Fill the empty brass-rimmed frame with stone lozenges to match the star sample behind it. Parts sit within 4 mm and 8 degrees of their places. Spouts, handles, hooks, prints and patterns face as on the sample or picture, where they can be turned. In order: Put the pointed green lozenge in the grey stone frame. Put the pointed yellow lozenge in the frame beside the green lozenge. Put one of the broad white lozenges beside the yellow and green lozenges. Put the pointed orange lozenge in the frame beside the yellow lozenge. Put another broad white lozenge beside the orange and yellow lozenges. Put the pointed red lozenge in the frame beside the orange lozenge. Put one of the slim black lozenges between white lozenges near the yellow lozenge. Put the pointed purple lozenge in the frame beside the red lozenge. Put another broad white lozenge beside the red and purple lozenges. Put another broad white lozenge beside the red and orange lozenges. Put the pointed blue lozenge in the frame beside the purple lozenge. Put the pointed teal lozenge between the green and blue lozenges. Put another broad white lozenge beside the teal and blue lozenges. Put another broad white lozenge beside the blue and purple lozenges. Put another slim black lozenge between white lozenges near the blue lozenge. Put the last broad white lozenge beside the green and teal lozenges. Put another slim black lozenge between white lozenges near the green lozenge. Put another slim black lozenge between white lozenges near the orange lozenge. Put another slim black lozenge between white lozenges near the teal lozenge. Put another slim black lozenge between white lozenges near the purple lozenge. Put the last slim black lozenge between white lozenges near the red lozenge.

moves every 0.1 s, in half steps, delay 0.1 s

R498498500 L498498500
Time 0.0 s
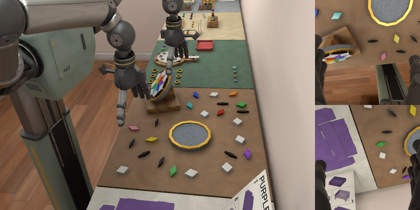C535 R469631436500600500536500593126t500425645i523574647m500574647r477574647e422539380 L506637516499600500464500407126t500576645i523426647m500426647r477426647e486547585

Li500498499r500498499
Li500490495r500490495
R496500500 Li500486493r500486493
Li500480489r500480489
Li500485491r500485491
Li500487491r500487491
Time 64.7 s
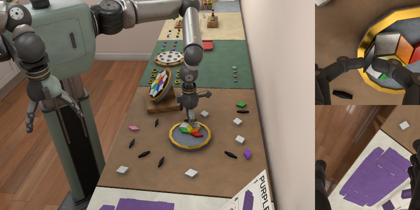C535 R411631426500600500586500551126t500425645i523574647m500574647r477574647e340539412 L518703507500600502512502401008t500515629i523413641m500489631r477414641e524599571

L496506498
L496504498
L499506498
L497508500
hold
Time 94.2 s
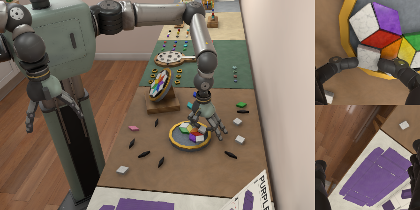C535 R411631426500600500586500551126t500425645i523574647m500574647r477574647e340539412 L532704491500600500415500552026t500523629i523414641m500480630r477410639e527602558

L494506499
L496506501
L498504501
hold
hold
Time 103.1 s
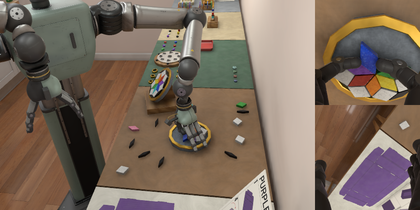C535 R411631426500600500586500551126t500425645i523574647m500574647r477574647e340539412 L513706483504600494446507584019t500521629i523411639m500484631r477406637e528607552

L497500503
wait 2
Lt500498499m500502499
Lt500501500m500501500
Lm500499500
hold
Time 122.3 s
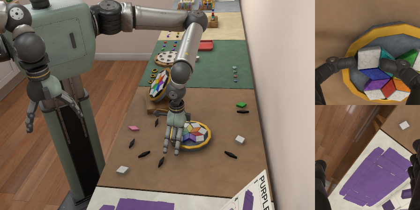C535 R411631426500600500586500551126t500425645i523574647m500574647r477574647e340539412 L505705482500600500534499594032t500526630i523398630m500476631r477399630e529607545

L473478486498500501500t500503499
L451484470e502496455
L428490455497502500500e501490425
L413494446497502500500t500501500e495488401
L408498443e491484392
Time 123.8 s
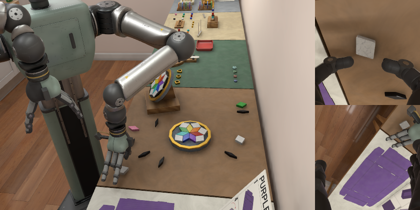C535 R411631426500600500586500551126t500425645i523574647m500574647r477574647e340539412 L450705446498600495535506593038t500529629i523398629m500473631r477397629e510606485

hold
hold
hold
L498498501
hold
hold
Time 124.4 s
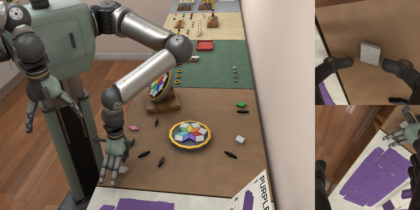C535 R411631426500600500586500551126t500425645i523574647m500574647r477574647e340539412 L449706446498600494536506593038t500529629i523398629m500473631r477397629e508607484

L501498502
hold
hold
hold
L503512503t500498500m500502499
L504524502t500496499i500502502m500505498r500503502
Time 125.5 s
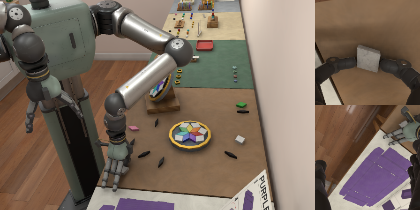C535 R411631426500600500586500551126t500425645i523574647m500574647r477574647e340539412 L450712446498600494536506593032t500527629i523399631m500476630r477398630e508611485

hold
Lt500498500i500498498m500502500
Lt500495500m500505500
hold
Lt500496500m500505500
Lt500500499i500498498m500502499r500496496
Lt500499498i500501500m500504498r500499499
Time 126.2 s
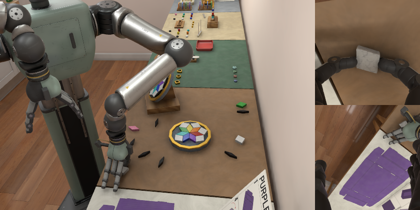C535 R411631426500600500586500551126t500425645i523574647m500574647r477574647e340539412 L450712446498600494536506593028t500524630i523400631m500478631r477402633e508611485

L500496503i500503502r500501501
L500476503500504500500t500497498i500503503m500505498r500502502
L507454505500508500500t500497499i500502501r500502501
L530440515502510499500r500502501
L555438527502512499500i500501501r500502501e541450544
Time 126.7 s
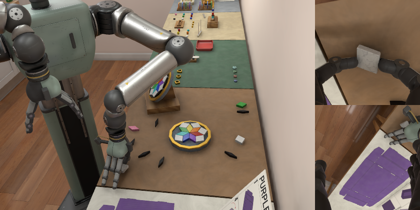C535 R411631426500600500586500551126t500425645i523574647m500574647r477574647e340539412 L451707446497600494538506592027t500524628i523406636m500479630r477405636e510608486

L581458537502514499500i500505503r500505503e552456568
L595484545502514499500r500506504
L600496545503514497500i500502502r500506504
L600498545503516497500i500503502
L597500545503514497500e533488589
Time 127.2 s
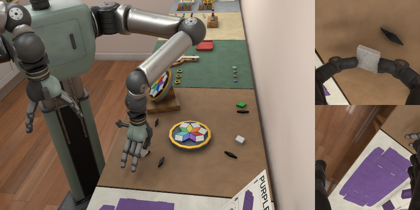C535 R411631426500600500586500551126t500425645i523574647m500574647r477574647e339539412 L472698456498600496550505587027t500524629i523410639m500479630r477411639e522599505

L599500546503514497500i500501500e526486587
L597498545503514497500i500501500e518486577
L597500545503514497500e514488576
L593502543502514496500
L587504541502514496500
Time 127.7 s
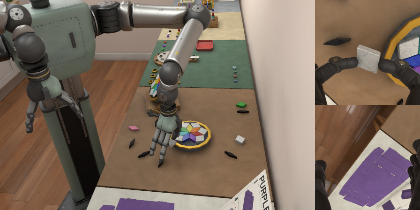C535 R411631426500600500586500551126t500425645i523574647m500574647r477574647e340539411 L499699468499600499561502579027t500524629i523412640m500479630r477413641e529596528

L567512533502514499500
L547518521502514499500
L522512511
L505502503500504497500
hold
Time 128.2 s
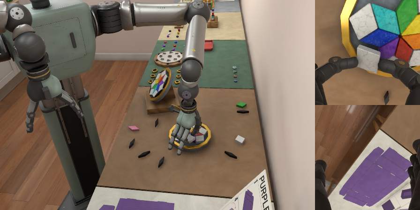C535 R411631426500600500586500551126t500425645i523574647m500574647r477574647e340539412 L516702476499600500570500572027t500524629i523413640m500479630r477413641e530597539

L496498501
hold
hold
hold
L496498501
hold
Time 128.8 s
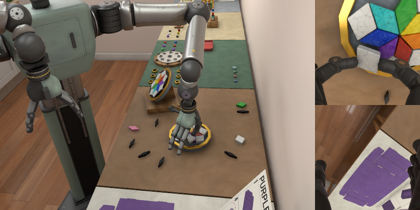C535 R411631426500600500586500551126t500425645i523574647m500574647r477574647e340539412 L516702476500600500571500571027t500524629i523413640m500479630r477413641e530597539

hold
hold
L497498500500498500500
L496498498
L496500498500498500500
L497502500
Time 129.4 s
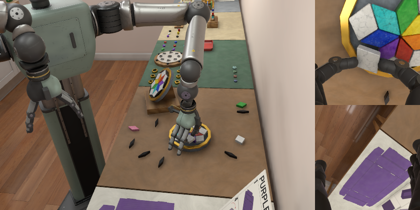C535 R411631426500600500586500551126t500425645i523574647m500574647r477574647e340539412 L515702475500600500570500572027t500524629i523413640m500479630r477413641e530597539

L497506500
L497506500
L497506503
L498504504
L498504504
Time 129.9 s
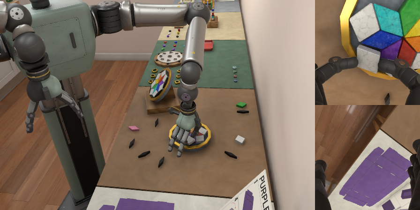C535 R411631426500600500586500551126t500425645i523574647m500574647r477574647e340539412 L515704475500600500569500572027t500524629i523413640m500479630r477413641e530598538

L497504503
hold
L497500500
hold
hold
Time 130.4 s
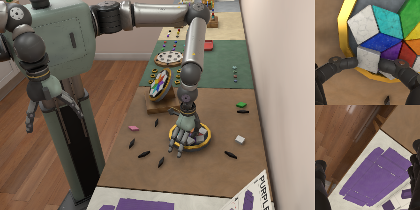C535 R411631426500600500586500551126t500425645i523574647m500574647r477574647e340539412 L515706476500600500569500572027t500524629i523413640m500479630r477413641e530598538

hold
Lt500499500m500502499
Lt500501500m500501500
Lm500499500
Lt500501500
Lt500501500m500498500
Li500493496m500497500r500493495
Li500490493r500489492
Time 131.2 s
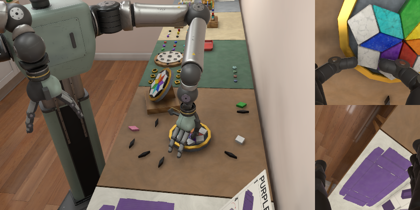C535 R411631426500600500586500551126t500425645i523574647m500574647r477574647e340539412 L515706476500600500569500572029t500525629i523413640m500479631r477413641e530598538

Li500489492r500488491
L498494501i500491493r500491493
L498484501r500494495
L506478498500502500500t500496500i500496497m500504500r500496497
L521480491498506501500t500495500m500505500
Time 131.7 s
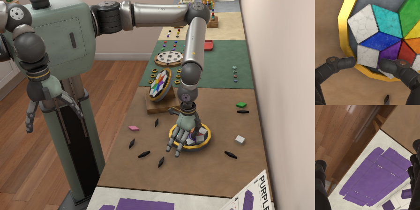C535 R411631426500600500586500551126t500425645i523574647m500574647r477574647e340539412 L515704476500600500569500572032t500525629i523399631m500476631r477400631e530598538

L546484481497508503500m500505500
L574490471497508503500t500501500m500501500e501488482
L589496464500510503500t500499499i500502502m500503498r500503503
L594498461498510501500t500501500i500501500m500501500r500500499
L592500462497510503500m500500501
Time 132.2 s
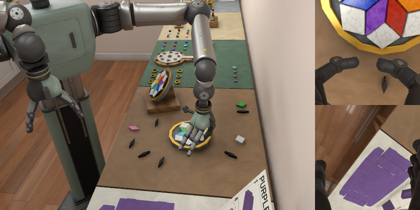C535 R411631426500600500586500551126t500425645i523574647m500574647r477574647e340539412 L531701469498600499574503567024t500522629i523398629m500481630r477398630e530595535

L589504464497510503500t500499500i500500499m500503500r500501500
L576512470497510503500i500497497m500501500r500498498
L552522479496510501500m500502499
L531520488497508500500t500498500m500499500r500498498
Li500498498r500497498
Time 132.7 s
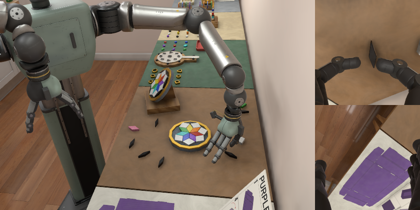C535 R411631426500600500586500551126t500425645i523574647m500574647r477574647e340539412 L553705460494600496580507559021t500521629i523402633m500483630r477402633e528598523

Li500498498
Lr500496496
Li500498498r500497497
L498506501i500494495
L498518501t500498499i500495496m500503499r500500501
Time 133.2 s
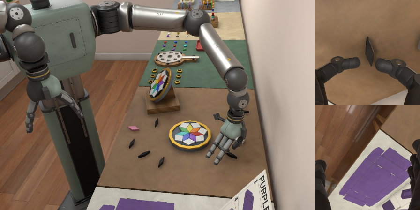C535 R411631426500600500586500551126t500425645i523574647m500574647r477574647e340539412 L554706460494600496581507558020t500520629i523403634m500482630r477399631e528599521

L498524501t500499500i500494495m500501500r500499499
L498520501
L497514500t500498499i500501501m500503499r500502502
L497506500t500501500i500499499m500499500r500498498
Lt500498499i500501500m500502499r500498498
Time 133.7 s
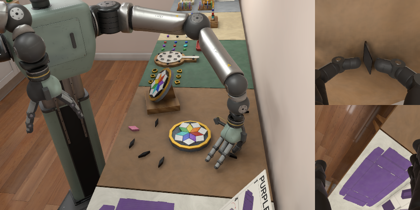C535 R411631426500600500586500551126t500425645i523574647m500574647r477574647e340539412 L555711460494600496581507558017t500519629i523398630m500484630r477401632e527602519

Lt500500501i500499499m500500501r500497497
Lt500499500m500502500
Lt500498499i500501500m500503499r500500499
Lt500497501i500497497m500502501r500496496
Lt500495501m500504501
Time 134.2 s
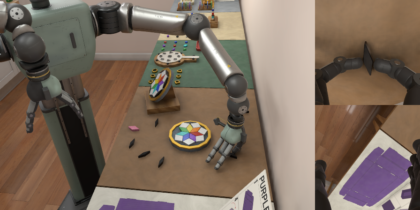C535 R411631426500600500586500551126t500425645i523574647m500574647r477574647e340539412 L555712460494600496581507558014t500517628i523402633m500486629r477403634e527602519

Lt500496501r500494495
Lt500496500m500505500
Lt500500499m500502499r500496497
L496500501t500499498i500499500m500504497r500501501
L496496501i500502501r500505504
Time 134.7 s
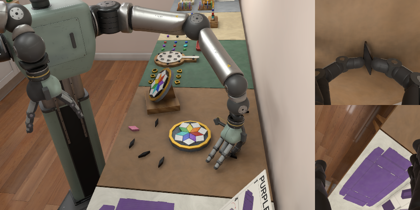C535 R411631426500600500586500551126t500425645i523574647m500574647r477574647e340539412 L555712460494600496581507558009t500515630i523401632m500488631r477398630e527602519

L496476501t500497498i500503503m500505497r500506505
L490454503502496499500i500506504m500504499r500505504
L463438512502494499500i500507505r500506504e508466532
L436436523500492497500e513460551
L413458529500492497500t500497499i500506504r500505503
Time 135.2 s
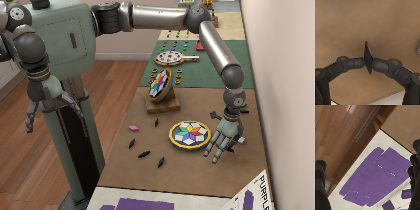C535 R411631426500600500586500551126t500425645i523574647m500574647r477574647e340539412 L550702461495600496580506560008t500515629i523408637m500489631r477406636e528597524

L398482533503492497500i500505503r500505503
L393496532503492500500
L394500531502492499500
L394504534502492499500
L401506530503490500500
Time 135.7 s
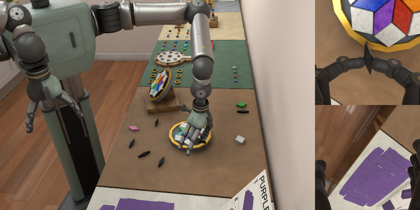C535 R411631426500600500586500551126t500425645i523574647m500574647r477574647e340539411 L523699470498600497575503566008t500515629i523413640m500489631r477412640e530595537

L422512524503490500500
L444518517502492499500
L471512508
L488504504
hold
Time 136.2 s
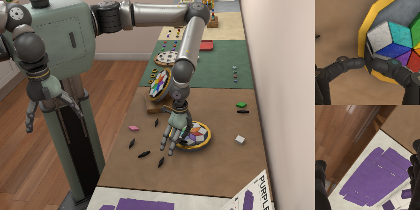C535 R411631426500600500586500551126t500425645i523574647m500574647r477574647e340539411 L508702474499600499570502571008t500515629i523413640m500489631r477412640e530597537

hold
hold
hold
L500498500
hold
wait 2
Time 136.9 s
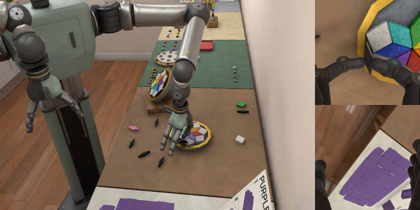C535 R411631426500600500586500551126t500425645i523574647m500574647r477574647e340539411 L508702475499600499570502571008t500515629i523413640m500489631r477412640e530598537

L497500500
L497502500500498500500e499498486
L497506500500496500500e499498486
L497508500
L497508503
L498506504
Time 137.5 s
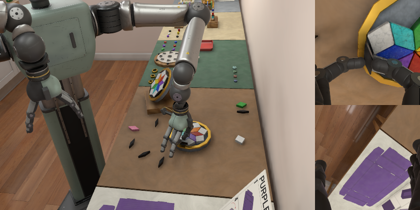C535 R411631426500600500586500551126t500425645i523574647m500574647r477574647e340539412 L508704474499600499569502572008t500515629i523413640m500489631r477412640e530597536

L500504503
L500504503
L498504501
hold
hold
